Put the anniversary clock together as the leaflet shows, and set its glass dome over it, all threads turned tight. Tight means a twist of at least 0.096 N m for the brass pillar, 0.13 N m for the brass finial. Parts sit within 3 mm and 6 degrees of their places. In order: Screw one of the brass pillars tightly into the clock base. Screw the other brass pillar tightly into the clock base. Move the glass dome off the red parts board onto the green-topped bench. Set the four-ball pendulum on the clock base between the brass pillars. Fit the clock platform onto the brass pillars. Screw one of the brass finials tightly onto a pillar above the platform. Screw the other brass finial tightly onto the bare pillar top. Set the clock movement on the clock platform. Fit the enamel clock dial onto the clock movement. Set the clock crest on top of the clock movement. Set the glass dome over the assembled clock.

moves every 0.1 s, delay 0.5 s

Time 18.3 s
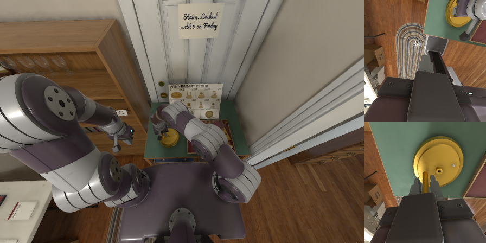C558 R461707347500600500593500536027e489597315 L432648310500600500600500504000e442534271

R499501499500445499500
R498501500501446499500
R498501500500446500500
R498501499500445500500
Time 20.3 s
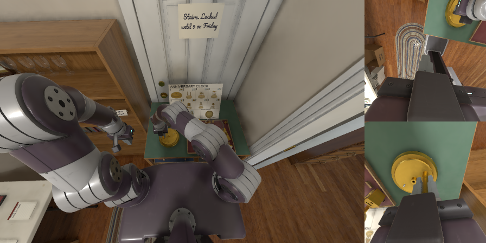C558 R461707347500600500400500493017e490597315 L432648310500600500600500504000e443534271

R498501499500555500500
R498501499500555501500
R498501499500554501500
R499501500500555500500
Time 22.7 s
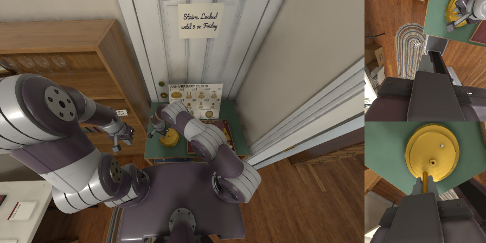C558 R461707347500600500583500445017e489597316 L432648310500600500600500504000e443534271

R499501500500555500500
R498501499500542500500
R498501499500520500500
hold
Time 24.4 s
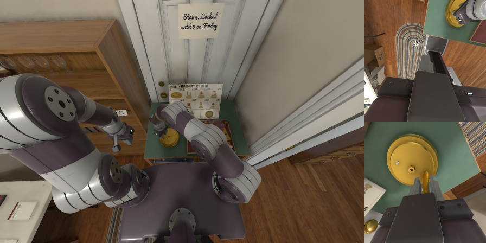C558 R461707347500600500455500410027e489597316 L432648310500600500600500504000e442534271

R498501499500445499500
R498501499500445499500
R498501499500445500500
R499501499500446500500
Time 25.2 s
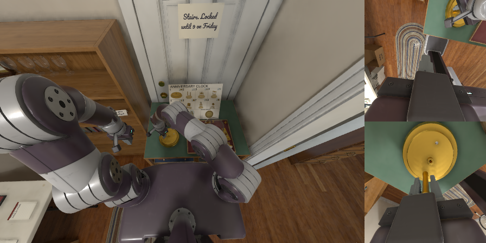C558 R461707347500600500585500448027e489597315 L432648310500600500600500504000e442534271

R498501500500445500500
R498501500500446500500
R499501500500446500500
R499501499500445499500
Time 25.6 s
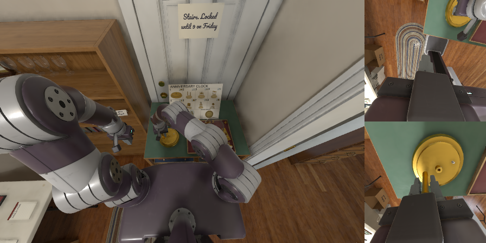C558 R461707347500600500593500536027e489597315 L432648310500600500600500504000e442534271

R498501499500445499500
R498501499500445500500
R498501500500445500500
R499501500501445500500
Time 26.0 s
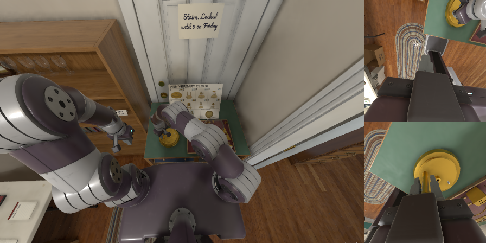C558 R461707347500600500547500588027e489597316 L432648310500600500600500504000e442534271

R498501499501445500500
R498501499500445500500
R498501500500446499500
R499501500500446499500
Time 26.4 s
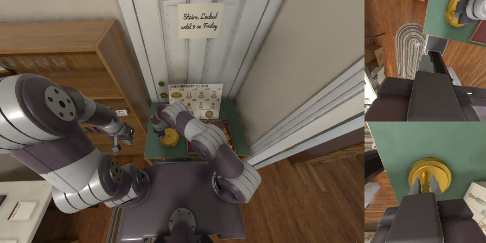C558 R461707347500600499468501595027e489597316 L432648310500600500600500504000e443534271

R499501499500457500500
R498501499500479500500
hold
R498501500500500500500
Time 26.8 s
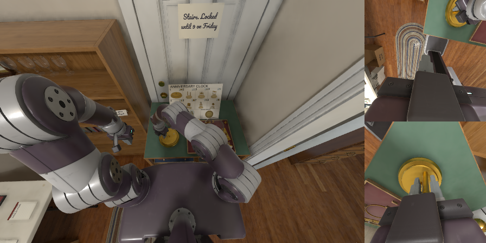C558 R461707347500600500405500532027e489597315 L432648310500600500600500504000e442534271

R499501500500500500481
hold
hold
hold
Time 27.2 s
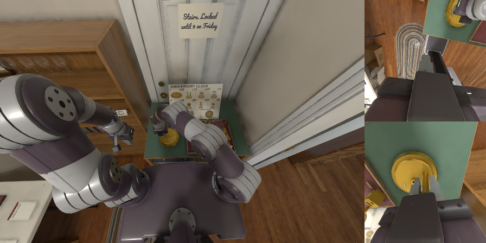C558 R461707347500600500400500493027e489597315 L432648310500600500600500504000e442534271

R498501499500513500500
R498501499500534500500
R498501499500549500500
R498501499500554500500
R498501499500554500500
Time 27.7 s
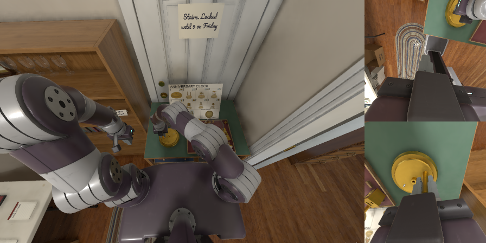C558 R461707347500600500400500493017e489597315 L432648310500600500600500504000e443534271

R498501499500555500500
R498501499500555500500e505493507 Le505500499
R498501500501555500500
R498501500501555500500
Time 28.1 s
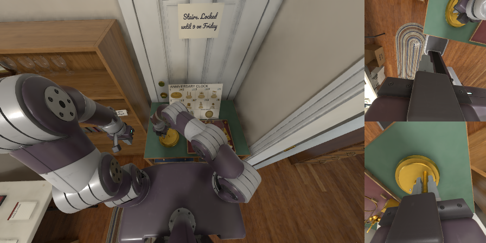C558 R461707347500600500411500545017e489597315 L432648310500600500600500504000e442534271

R498501499500554500500
R498501499500555500500
R498501499500555500500
R498501499500555501500
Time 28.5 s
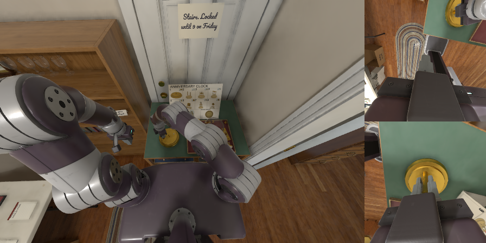C558 R461707347500600499462501592017e489597316 L432648310500600500600500504000e442534271

R498501500500554501500
R498501499500555500500
R498501499500555500500
R498501499500555501500
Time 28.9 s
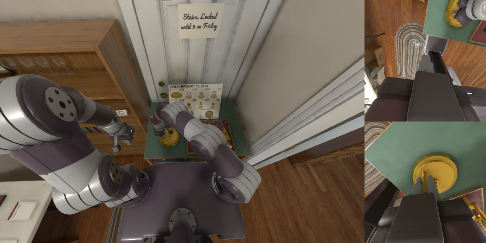C558 R461707347500600500541500591017e489597316 L432648310500600500600500504000e442534271

R498501499500554501500
R498501500500554501500
R499501500500555501500
R499501500500555500500
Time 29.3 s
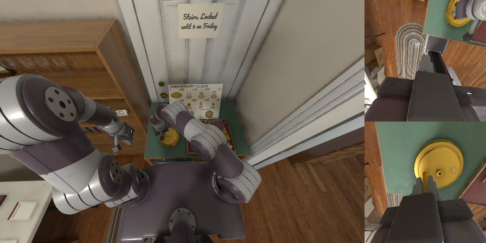C558 R461707347500600500597500523017e489597316 L432648310500600500600500504000e442534271

R499501500500555500500
R499501499500555501500
R498501499500555501500
R499501499500555500500
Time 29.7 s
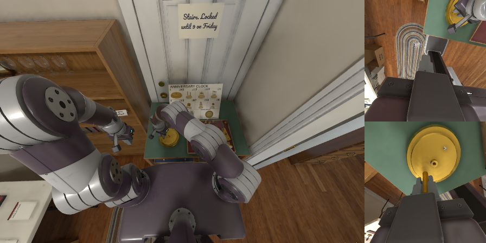C558 R461707347500600500589500454017e489597316 L432648310500600500600500504000e442534271

R499501499500554500500
R499501499500542500500
R499501499500521500500
hold
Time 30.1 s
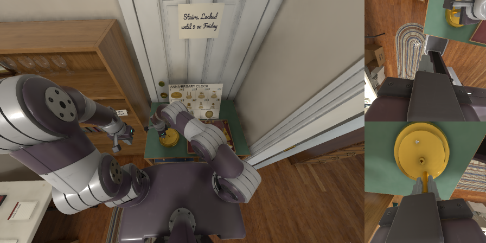C558 R461707347500600500517500401017e489597316 L432648310500600500600500504000e443534271

hold
R499501499500500500510
hold
hold
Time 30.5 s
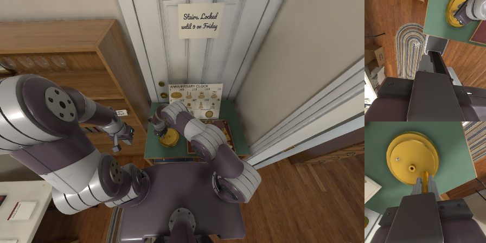C558 R461707347500600500454500411017e489597316 L432648310500600500600500504000e443534271

hold
R498501500500496500500
R498501500500477500500
R498501500500457500500
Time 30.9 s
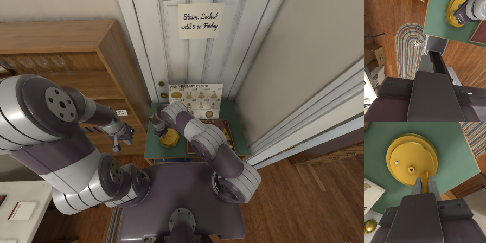C558 R461708347500600500450500414027e489597316 L432648310500600500600500504000e443534271

R498501499501447499500
R499501499501445499500
R498501499500445500500
R498501500499445500500
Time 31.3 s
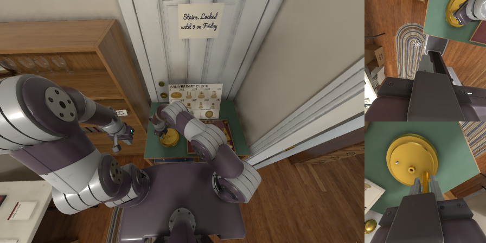C558 R461707347500600500455500411027e489597316 L432648310500600500600500504000e442534271

R498501500500445500500
R499501499500446500500
R499501499500445499500
R498500500500445499500
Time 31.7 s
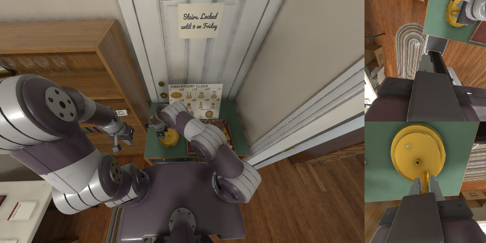C558 R461708347500600501531501405027e489597316 L432648310500600500600500504000e443534271

R498500499500445500500
R498501499500446500500
R499502499500446499500
R499501500500445499500
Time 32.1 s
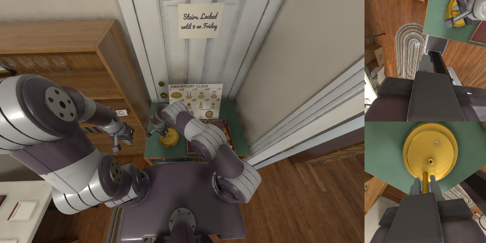C558 R461708347500600500590500457027e489597316 L432648310500600500600500504000e442534271

R499501500500445500500
R498501499500445500500
R498501499500446499500
R498501499500448499500
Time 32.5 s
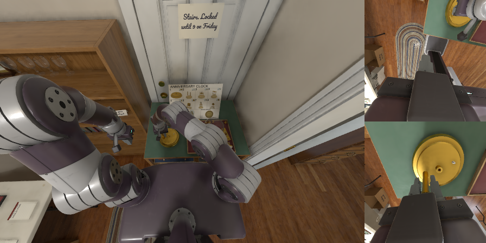C558 R461707347499600500596501527027e489597316 L432648310500600500600500504000e443534271

R499501500500460500500
R499501500500474500500
R498501500501481500500
R498501499501482500500
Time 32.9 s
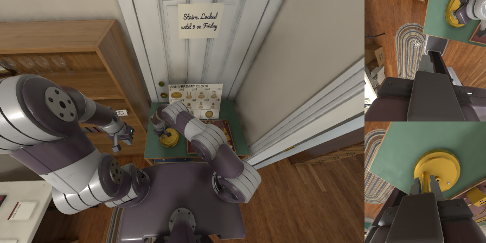C558 R461707347500600500537500593027e489597316 L432648310500600500600500504000e442534271

R498501499500482500500
R499501499500480499500
R499501499500467499500
R498501499500454500500
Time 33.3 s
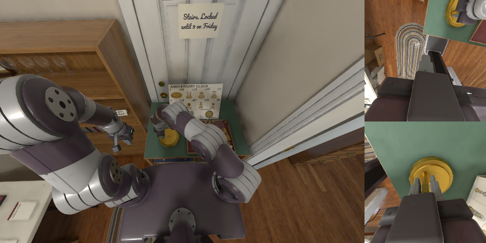C558 R461707347500600499488501599027e489597316 L432648310500600500600500504000e443534271

R498501500500447500500
R499501500500445500500
R499501499500445500500
R498501499500449500500
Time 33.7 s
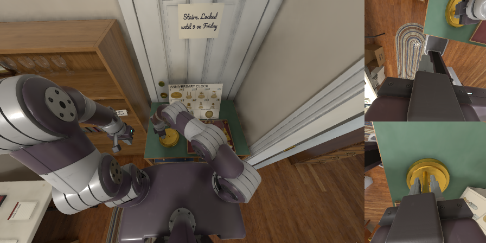C558 R461707347500600500461500592027e489597316 L432648310500600500600500504000e443534271

R498501499500468500500
hold
hold
R499501500500500500481
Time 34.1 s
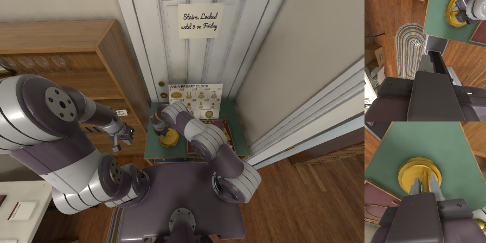C558 R461707347500600500409500541027e489597316 L432648310500600500600500504000e443534271

hold
hold
hold
R499501499500504500500
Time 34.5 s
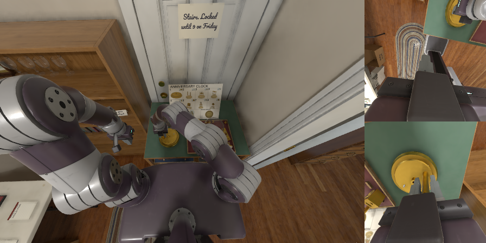C558 R461707347500600500400500493027e489597316 L432648310500600500600500504000e443534271

R499501499500523500500
R499501499500543500500
R499501499500553500500
R499501499500555500500
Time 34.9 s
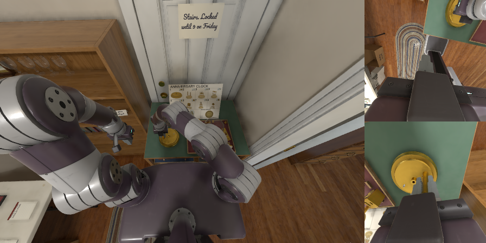C558 R461707347500600500400500493017e490597316 L432648310500600500600500504000e443534271

R499501499500555500500
R499501499500555500500
R499501499500555500500
R499501499500555500500
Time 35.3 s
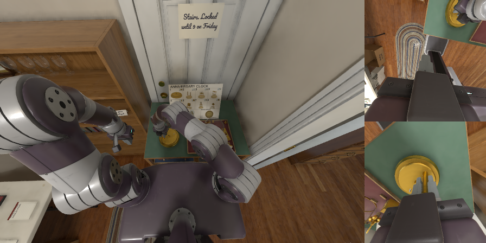C558 R461707347500600500411500545017e490597315 L432648310500600500600500504000e443534271

R498501499500554500500
R498501499500554501500
R498501499500555501500
R499501499500555500500
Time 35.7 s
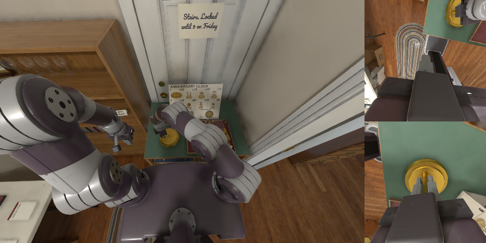C558 R461707347500600500472500596017e490597315 L432648310500600500600500504000e443534271

R499501499500555500500
R499501499500555500500e505494507 Le505500499
R499501499500555500500
R498501499500554500500
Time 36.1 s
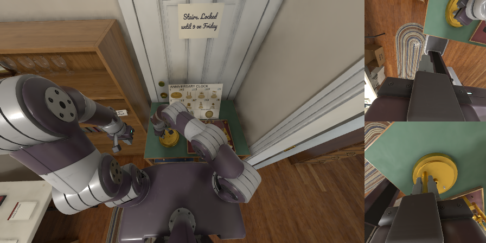C558 R461708347500600500541500591017e489597315 L432648310500600500600500504000e443534271

R498501499500555501500
R498501499501555501500
R498501499500555500500
R498501499500555500500
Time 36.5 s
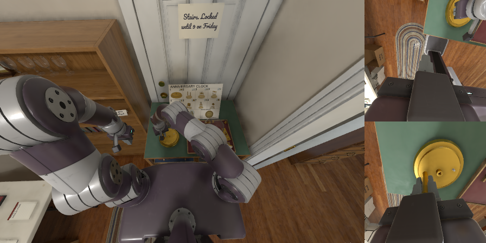C558 R461708347500600500595500532017e489597316 L432648310500600500600500504000e443535271

R499501499500554500500
R498501500500554500500
R498501500501555500500
R498501500501555500500
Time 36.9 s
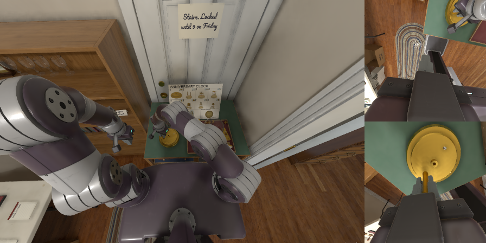C558 R461708347500600500583500444017e489597316 L432648310500600500600500504000e443535271

R498501500500555500500
R498501499500551500500
R498501499501532500500
hold
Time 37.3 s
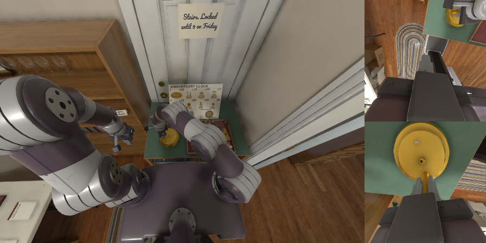C558 R461708347500600500527500404017e489597316 L432648310500600500600500504000e443535271

R498501500500502500500
hold
hold
R498501500500500500510
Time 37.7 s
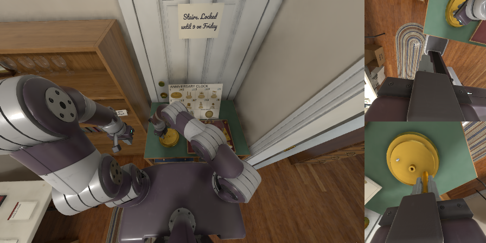C558 R461708347500600500451500413017e489597316 L432648310500600500600500504000e442535271

hold
R499501499
hold
R499501499500496500500
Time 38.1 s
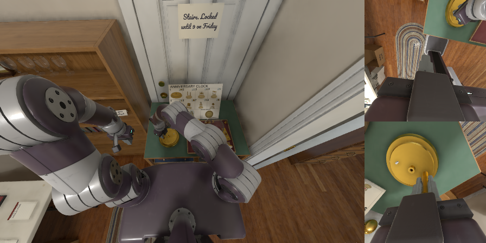C558 R461708347500600500449500414017e489597316 L432648310500600500600500504000e442535271

R499501499500478500500
R498501499500459500500
R498501499500449500500
R498501500500448499500
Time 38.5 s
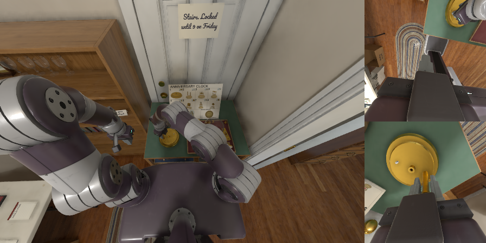C558 R461708347500600500449500414027e489597316 L432648310500600500600500504000e443535271

R499501500500448499500
R499501499500447500500
R499501499500447500500
R498501500500448500500
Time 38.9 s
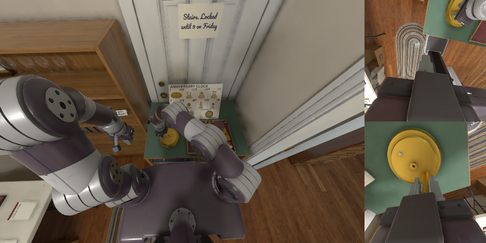C558 R461708347500600500488500401027e489597316 L432648310500600500600500504000e443535271

R498501500500448500500
R498501499500448500500
R498501499500448499500
R498501499500448499500
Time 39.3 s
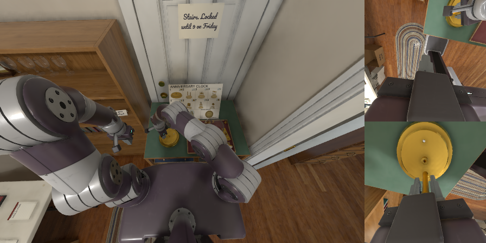C558 R461708347500600500569500427027e489597316 L432648310500600500600500504000e443535271

R499501499500447500500
R499501500500448500500
R499501500500448499500
R498501499500448499500
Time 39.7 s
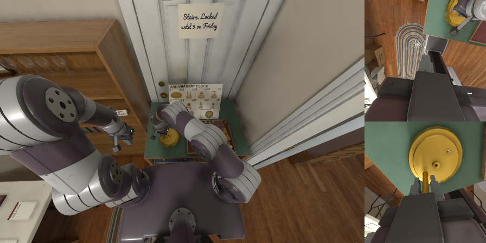C558 R461708347499600500599501487027e489597316 L432648310500600500600500504000e443535271

R498501499500448500500
R498501500500447500500
R499501500500447500500
R499501499500448500500
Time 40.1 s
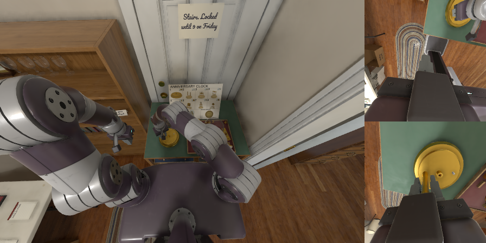C558 R461708347500600500580500560027e489597316 L432648310500600500600500504000e443535271

R498501499501448500500
R498501499501447499500
R499501499500448499500
R499501500500448500500
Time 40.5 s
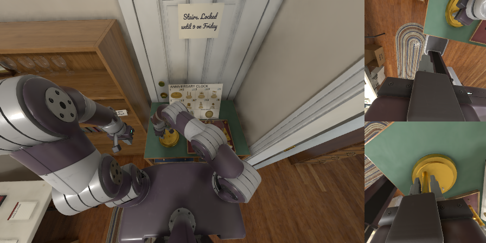C558 R461708347500600500514501599027e489598316 L432648310500600500600500504000e443535271

R498501500500448500500
R498501500500448500500
R498501499500447500500
R499501499501451500500
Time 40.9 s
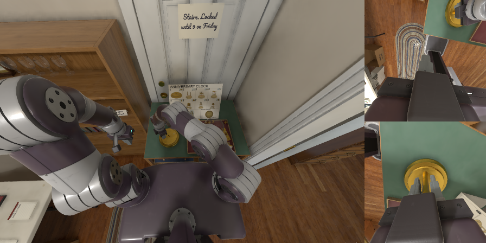C558 R461708347500600500440500580027e489597316 L432648310500600500600500504000e443535271

R498501499501470500500
R498501499500489500500
hold
R499501500500500499481
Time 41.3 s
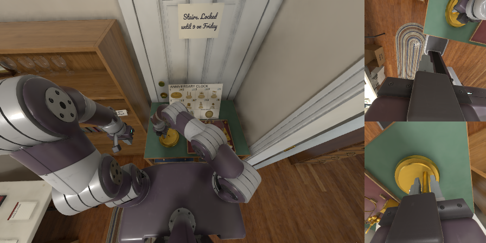C558 R461708347500600500401500515027e489598316 L432648310500600500600500504000e443535271

hold
hold
hold
R498501500500504500500
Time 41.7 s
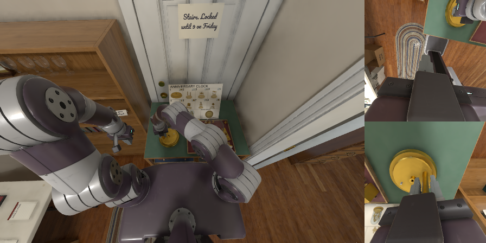C558 R461708347500600500402500478027e489597316 L432648310500600500600500504000e443535271

R498501500500524501500
R498501499500544501500
R498501499500554500500
R499501500500556500500
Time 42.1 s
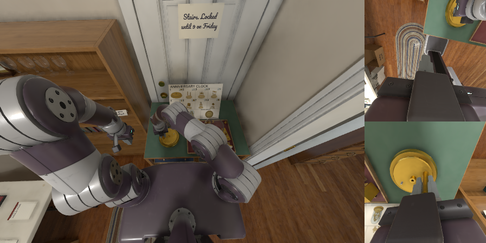C558 R461708347500600500402500478017e489598315 L432648310500600500600500504000e443535271

R499501500500555500500
R499501499500555500500
R499501499500556500500
R498501499500556500500
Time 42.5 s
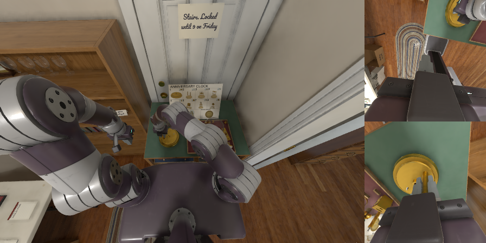C558 R461708347500600500402500522017e489598316 L432648310500600500600500504000e443535271

R498501499500556501500
R498501499500556501500
R499501499500556500500
R499501499500556500500
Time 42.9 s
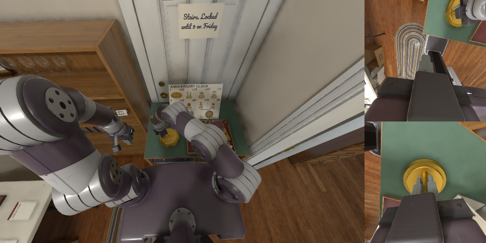C558 R461708347500600500460500591017e489598315 L432648310500600500600500504000e443535271

R499501499500556500500e505494507 Le505500499
R499501499500556500500
R499501499500555500500
R499501499500556500500
